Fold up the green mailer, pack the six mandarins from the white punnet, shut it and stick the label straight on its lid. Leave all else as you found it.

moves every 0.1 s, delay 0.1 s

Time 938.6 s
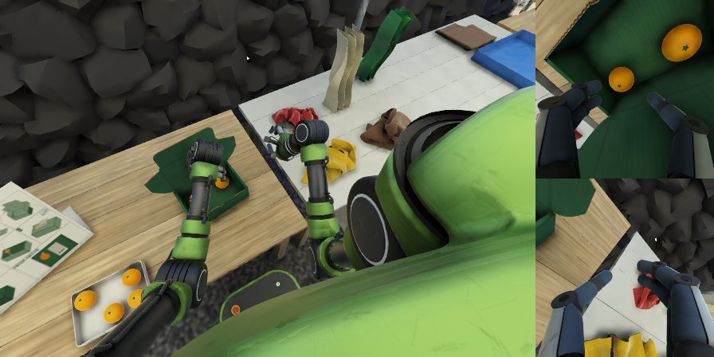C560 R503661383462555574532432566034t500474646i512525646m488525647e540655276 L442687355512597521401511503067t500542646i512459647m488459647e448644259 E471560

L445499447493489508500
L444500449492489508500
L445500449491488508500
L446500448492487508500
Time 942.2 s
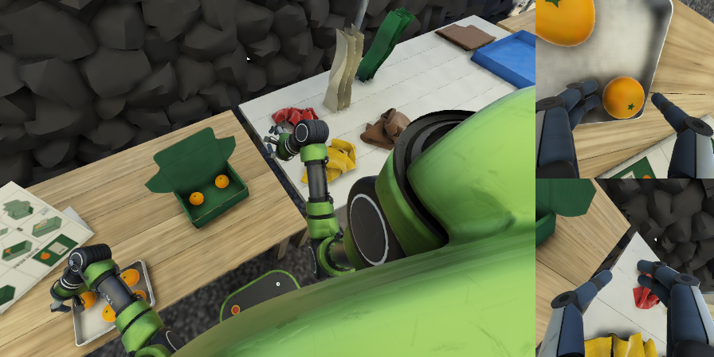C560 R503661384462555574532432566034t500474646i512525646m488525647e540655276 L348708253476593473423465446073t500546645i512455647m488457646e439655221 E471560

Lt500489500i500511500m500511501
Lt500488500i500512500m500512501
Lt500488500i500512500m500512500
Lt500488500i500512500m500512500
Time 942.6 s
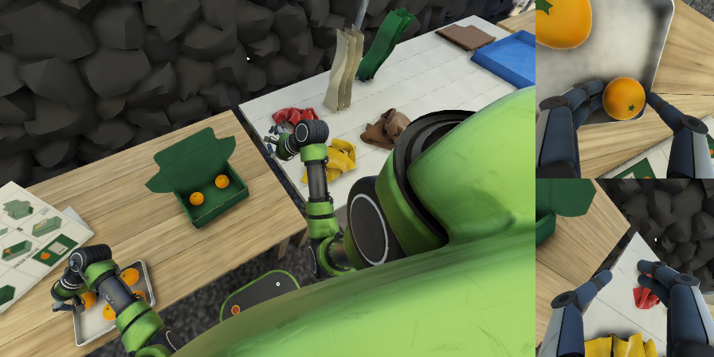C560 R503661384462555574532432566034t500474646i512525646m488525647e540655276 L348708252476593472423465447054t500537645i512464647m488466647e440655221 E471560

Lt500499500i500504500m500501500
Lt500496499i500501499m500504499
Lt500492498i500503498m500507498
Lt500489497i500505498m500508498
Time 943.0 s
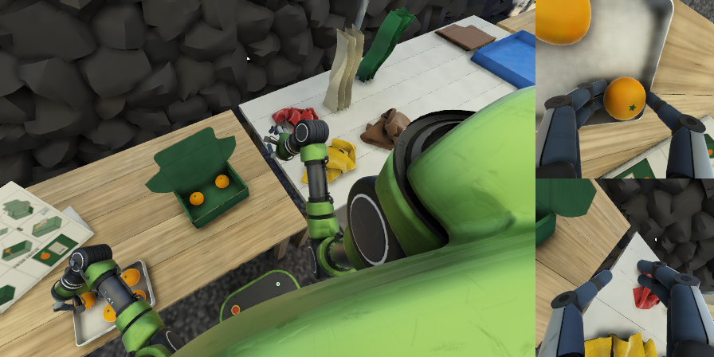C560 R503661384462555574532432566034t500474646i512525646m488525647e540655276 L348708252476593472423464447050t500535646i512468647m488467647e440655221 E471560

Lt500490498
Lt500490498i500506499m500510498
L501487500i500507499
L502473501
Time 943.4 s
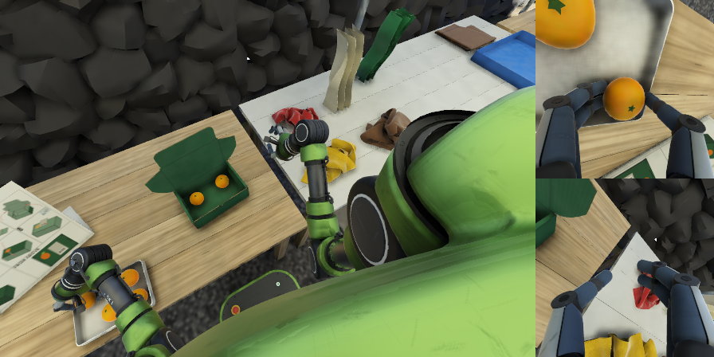C560 R503661384462555574532432566034t500474646i512525646m488525647e541655276 L348708252476593472423464447048t500533645i512468646m488468646e440655221 E471560

L502461502
L504458503
L512464514500503500500
L524472529500505500500
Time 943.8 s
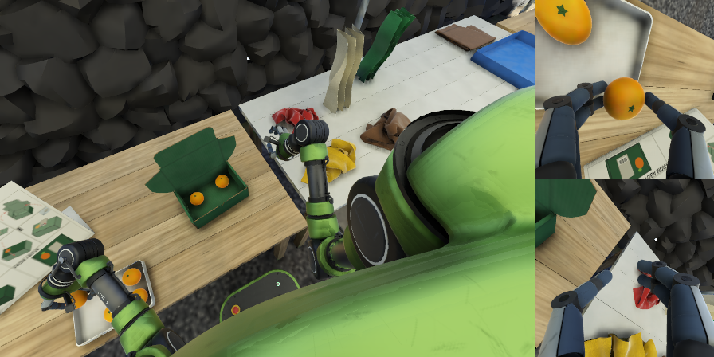C560 R503661384462555574532432566034t500474646i512525646m488525647e541655276 L350694254476593472423464447048t500534645i512469646m488468646e440655221 E471560

L534481542501508499500
L540486550502509499500
L542489552503511499500
L543491553503511498500
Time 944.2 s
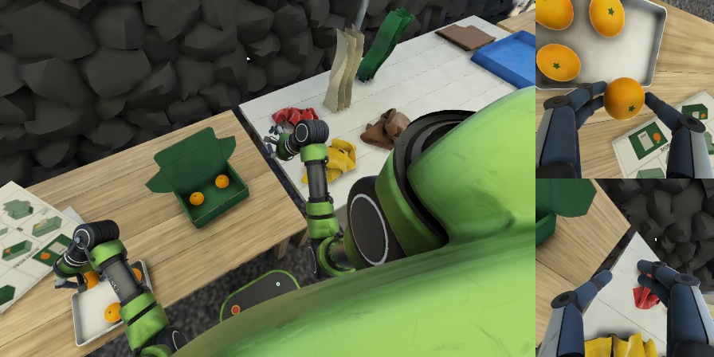C560 R503661384463555574532432566034t500474646i512525646m488525647e541655276 L361689269474593476418465454048t500534645i512469646m488468646e441655221 E471560

L543493552503512497500
L544494552504512496500
L545495551504512496500
L545495551504512495500
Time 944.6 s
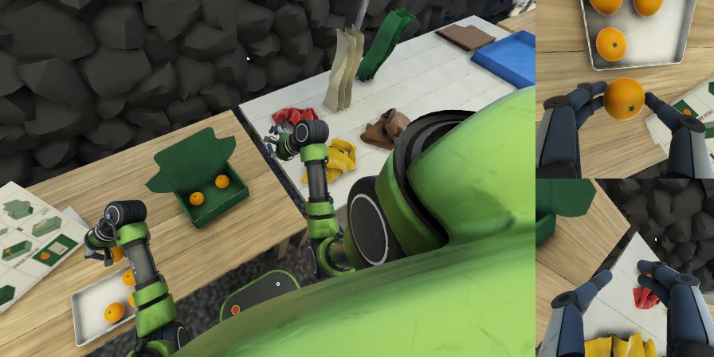C560 R503661384463555574532432566034t500474646i512525646m488525647e541655276 L376686288473595483411469466048t500534645i512469646m488468646e441655225 E471560

L546495551504513495500
L546494551504513496500
L546494549504512496500
L547495549504512495500
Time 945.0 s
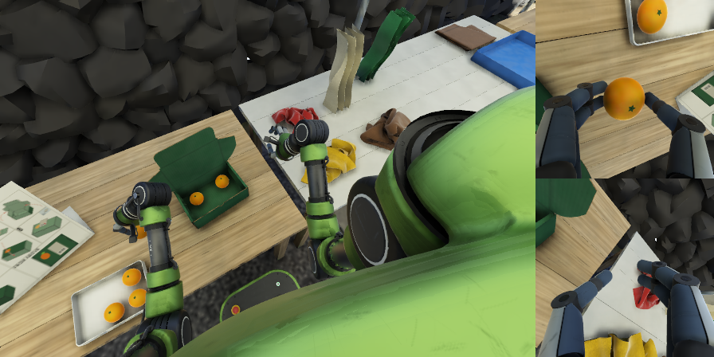C560 R503661384463555574532432566034t500474646i512525646m488525647e541655276 L392684306476597491406474479048t500534645i512469646m488468646e441654231 E471560

L547496549504512494500
L547497548504512494500
L547498547504512494500
L548499547504512495500
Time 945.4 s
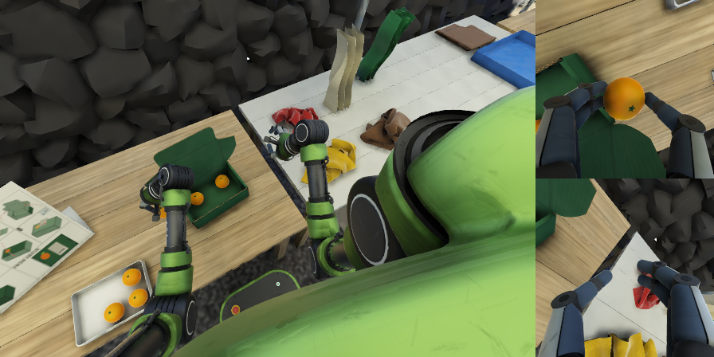C560 R503661384462555574532432566034t500474646i512525646m488525647e540655276 L409683324481598498402481492048t500534645i512469646m488468646e442652241 E471560

L548502547505512495500
L547506547505513494500
L544508548505513494500
L541509548504513494500
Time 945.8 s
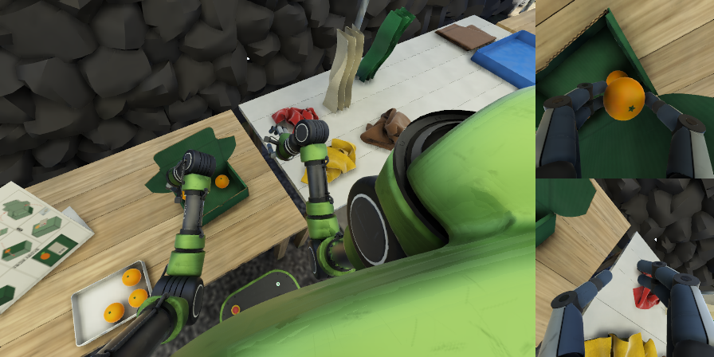C560 R503661384462555574532432566034t500474646i512525646m488525647e540655276 L427685341487599505401487507048t500534645i512469646m488468646e446648251 E471560

L531514537503510496500
L518520522502506497500
L506525509
L500527502501501499500
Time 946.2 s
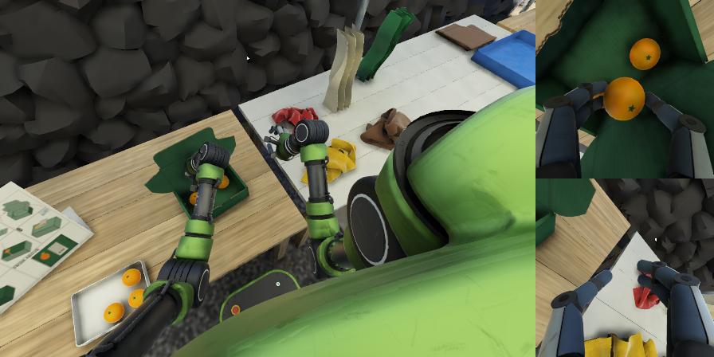C560 R503661383462555574532432566034t500474646i512525646m488525647e540655276 L437691354493599509402491517048t500534645i512469646m488468646e449644260 E471560

L499527500
L499528499
R500499499 L499528499
L499527499
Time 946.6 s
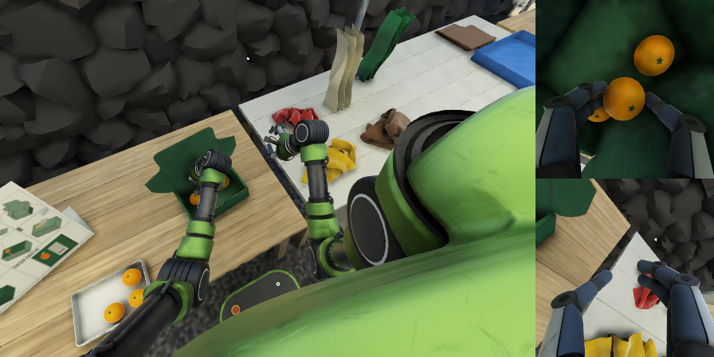C560 R503661384462555574532432566034t500474646i512525646m488525647e540655276 L437701355493599510402492518048t500534645i512469646m488468646e449644260 E471560

L499519499
L499510499
hold
hold
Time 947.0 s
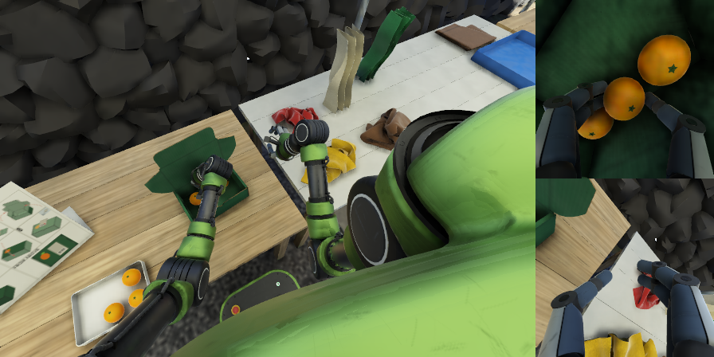C560 R503661384462555574532432566034t500474646i512525646m488525647e540655276 L437708355493599510402492518048t500534645i512469646m488468646e449644261 E471560

hold
Lt500494499i500503500m500506499
Lt500499500i500501500m500501500
Lt500501500i500499500m500499500
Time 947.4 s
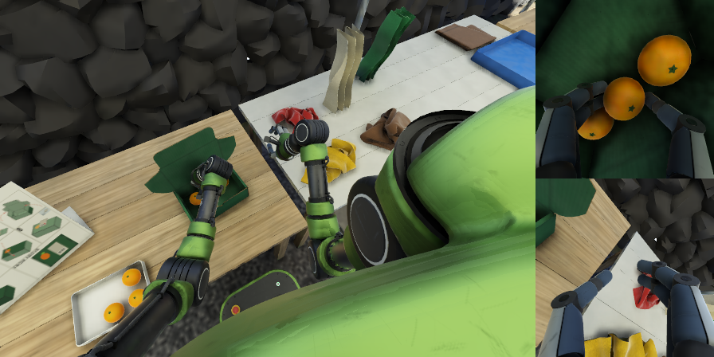C560 R503661384462555574532432566034t500474646i512525646m488525647e540655276 L437708355493599510402492518048t500534645i512468646m488468646e449644261 E471560

Lt500503500i500498500m500498500
Lt500504500i500496500m500497500
Lt500503500m500497500
hold
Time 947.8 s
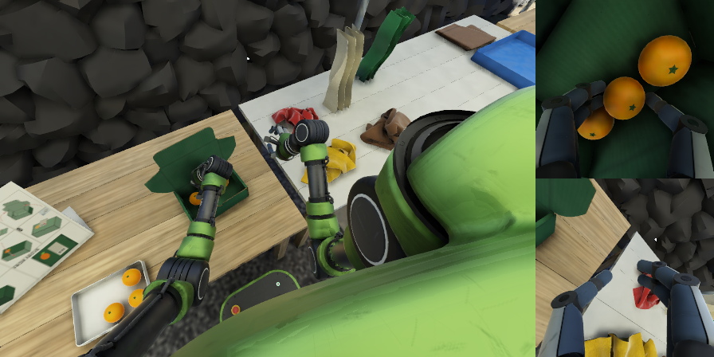C560 R503661384462555574532432566034t500474646i512525646m488525647e540655276 L437708355493599510402492518055t500537645i512465646m488465647e449644261 E471560

Lt500502500
L500494499
L500482499
L500470498
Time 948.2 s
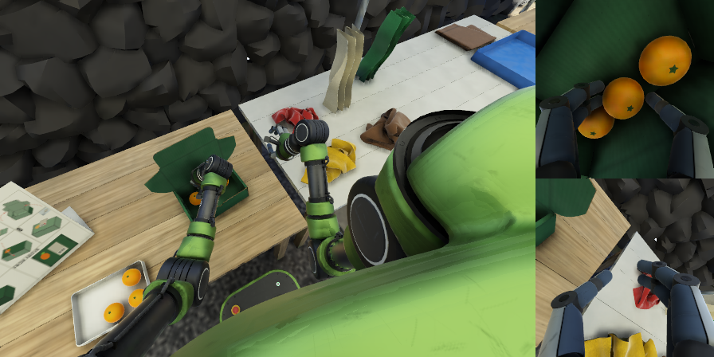C560 R503661384462555574532432566034t500474646i512525646m488525647e540655276 L437706355493599510402492518058t500539645i512464646m488463647e449644260 E471560

L500463498
L500462497
L501462498t500499500i500499500
L501467498
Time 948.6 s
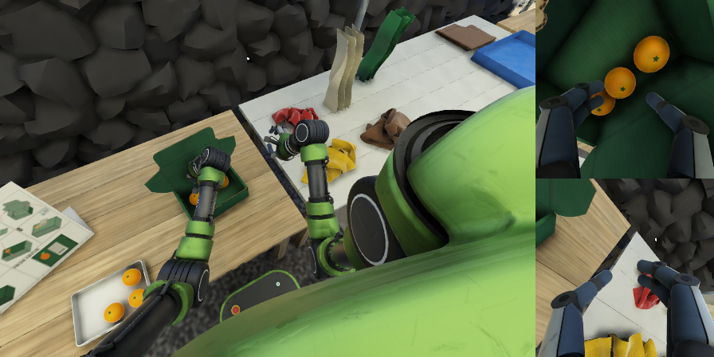C560 R503661384462555574532432566034t500474646i512525646m488525647e540655276 L437693354493599510402492518058t500539645i512464646m488463647e449644260 E471560

L500479498
Li500499500m500499500
hold
L500499499
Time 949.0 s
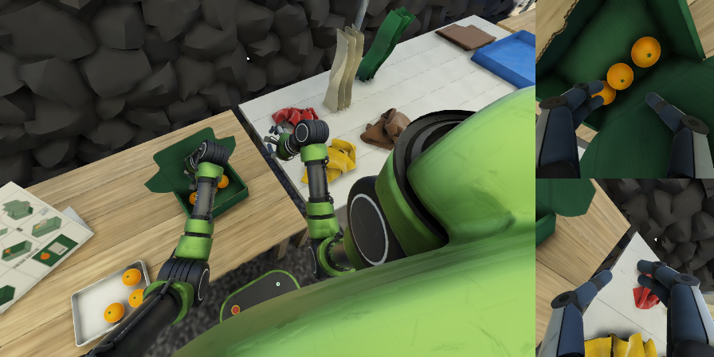C560 R503661384462555574532432566034t500474646i512525646m488525647e540655276 L437687354493599510402492518058t500538645i512463646m488463646e449644260 E471560

hold
L495499491501498499500t500507500i500493500m500493500
L482500471501493495500t500508500i500492500m500492500
L468501452501487491500
L459501441500484489500
L456501439500483489500
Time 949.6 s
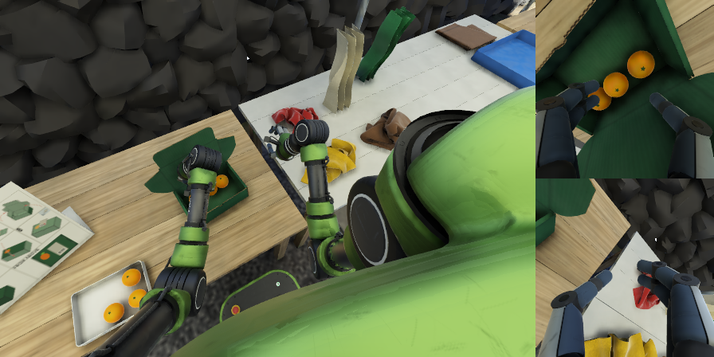C560 R503661383462555574532432566034t500474646i512525646m488525647e540655276 L432687346498599510401497510071t500545645i512457646m488456647e446647253 E471560

L456501440499484490500
L457502440499484490500
L457502440498484489500
L458502439499484489500
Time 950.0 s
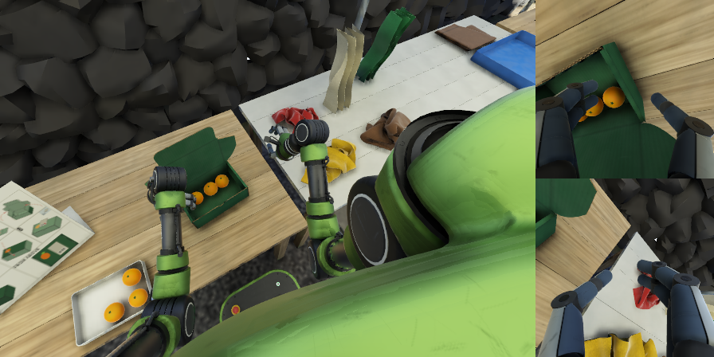C560 R503661384462555574532432566034t500474646i512525646m488525647e541655276 L417688325509599511401510490073t500546645i512455646m488455646e441653238 E471560

L458502439500484489500
L459502438500484490500
L459502438501484490500
L460501438502483491500
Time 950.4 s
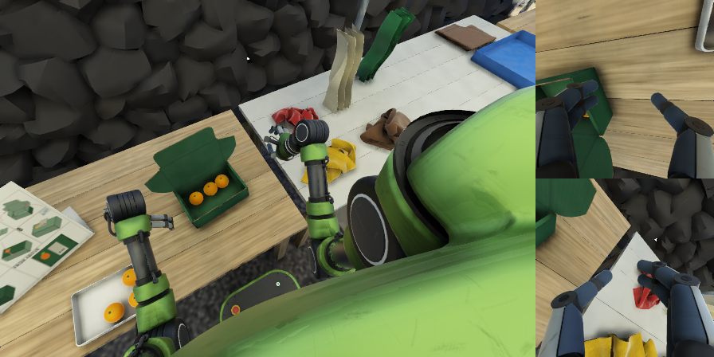C560 R503661384462555574532432566034t500474646i512525646m488525647e541655276 L402689303521597514408524470073t500546645i512455646m488455646e441655225 E471560

L461502438502483492500
L461502437502482492500
L462502437501481492500
L467501445500483493500
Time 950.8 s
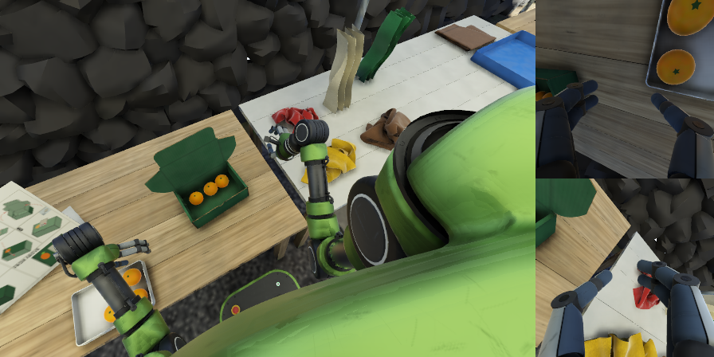C560 R503661384462555574532432566034t500474646i512525646m488525647e541655276 L386690279529593523421537450073t500546645i512455646m488455646e444655217 E471560

L480501465499489496500
hold
hold
L500499499
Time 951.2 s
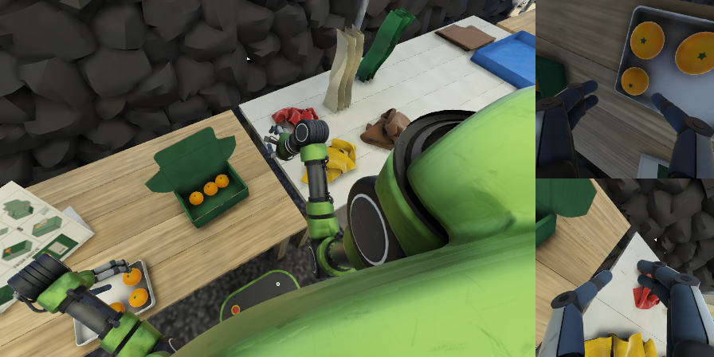C560 R503661384462555574532432566034t500474646i512525646m488525647e541655277 L379690268531591527431541441073t500546645i512455646m488455646e444655217 E471560

hold
L501504500500501500500
L502515501500502500500
L503526502500504500500
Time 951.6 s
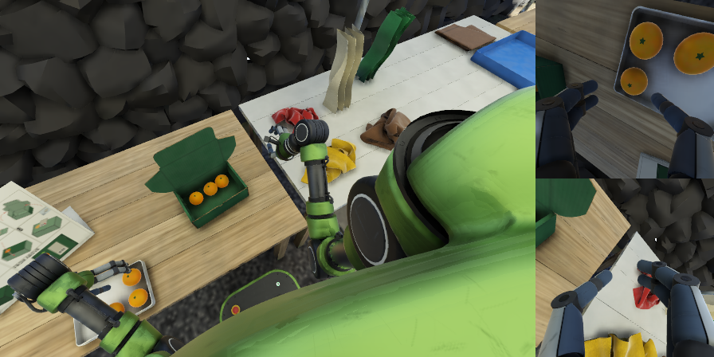C560 R503661384462555574532432566034t500474646i512525646m488525647e541655276 L379691267530592526430540441073t500546645i512455646m488455646e444655217 E471560

L504532503500504500500
L504533503500505500500
L504533503500504501500
L503529502500504501500
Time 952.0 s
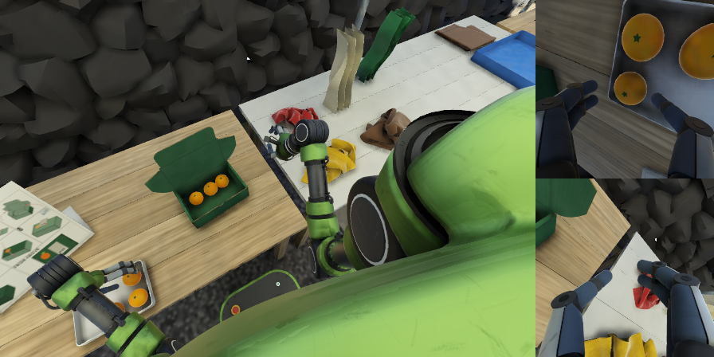C560 R503661384462555574532432566034t500474646i512525646m488525647e541655276 L380702269532591524427540445073t500546645i512455646m488455646e445655216 E471560

L502518501
hold
L502504500t500502501
hold
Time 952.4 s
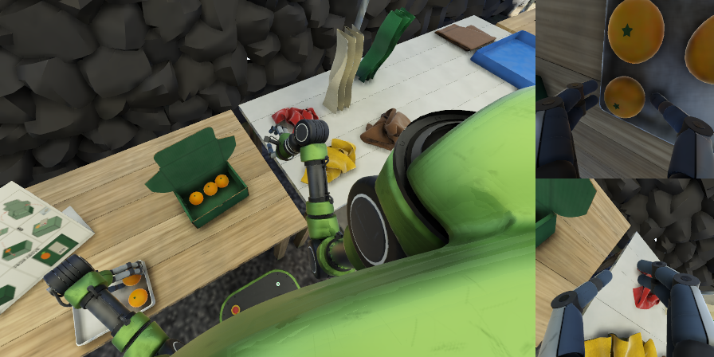C560 R503661384462555574532432566034t500474646i512525646m488525647e540655277 L380708269531592523425539447072t500544645i512455646m488455646e446655216 E471560

Lt500503501
Lt500495501i500505500m500505500
Lt500488500i500512500m500512500
Lt500488500i500512500m500512500
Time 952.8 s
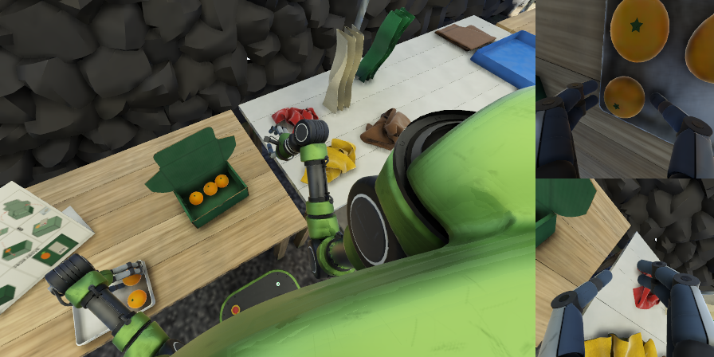C560 R503661384462555574532432566034t500474646i512525646m488525647e540655277 L380708269531592523425538446068t500542645i512457646m488457646e446655216 E471560

Lt500488500i500512500m500512500
Lt500502500i500512500
Lt500498500i500501500m500502500
Lt500494499i500503499m500504499
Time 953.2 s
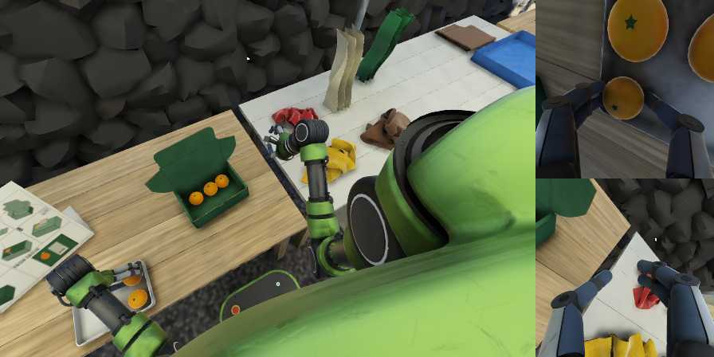C560 R503661384462555574532432566034t500474646i512525646m488525647e541655277 L380708269532592523425539447050t500533645i512467647m488466647e446655215 E471560

Lt500488498i500504499m500505499
Lt500489498i500506499m500506499
Lt500490498i500508499m500508499
L500496499m500509498
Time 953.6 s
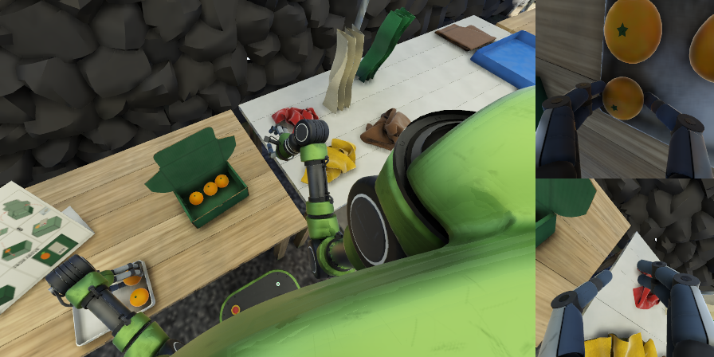C560 R503661384462555574532432566034t500474646i512525646m488525647e541655277 L381708269532592523425540447049t500532645i512466647m488465647e446655215 E471560

L499484498
L498470498
L498460497
L501459501500502500500
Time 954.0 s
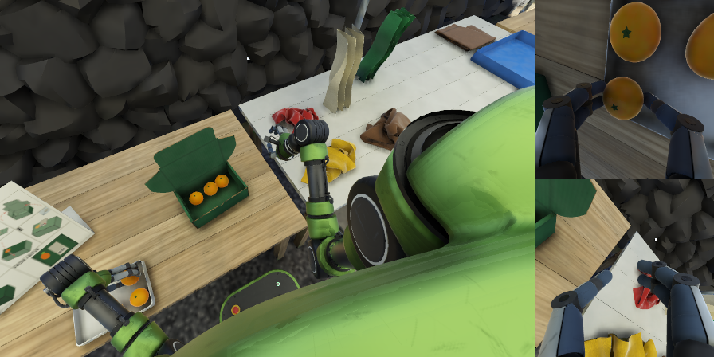C560 R503661384462555574532432566034t500474646i512525646m488525647e541655276 L380704269532592524425540447048t500532645i512467647m488466646e446655216 E471560

L511467515500509500500
L523477532500517500500
L534486545501523500500
L540490551501526500500
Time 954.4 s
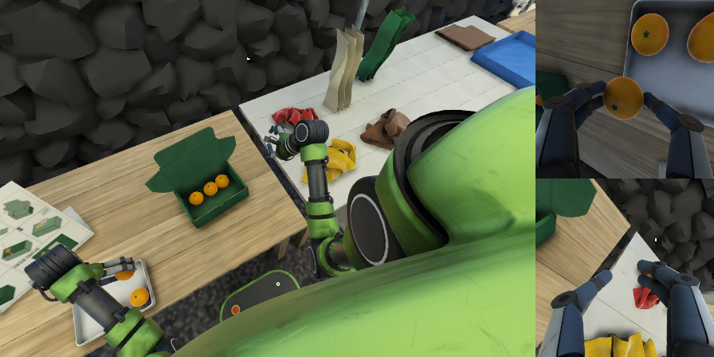C560 R503661384463555574532432566034t500474646i512525646m488525647e541655277 L385691276534592519419539457048t500532645i512467647m488466646e443655218 E471560

L542492553502527500500
L542492553501527500500
L543492553500526500500
L543492553499525500500
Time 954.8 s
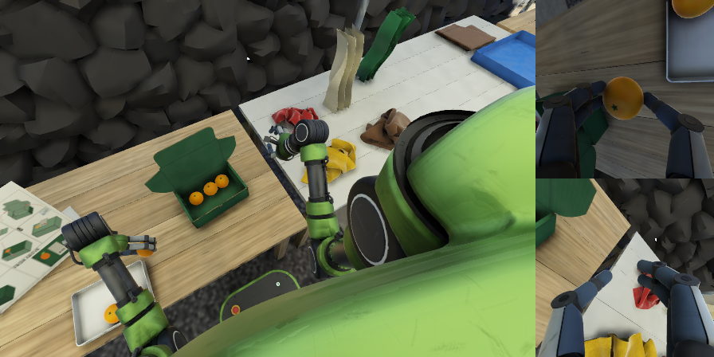C560 R503661384463555574532432566034t500474646i512525646m488525647e541655276 L398689292538592509410539482048t500532645i512467647m488466646e440655222 E471560

L544491553499524501500
L543490553498523501500
L543490553495521502500
L542492552492519502500
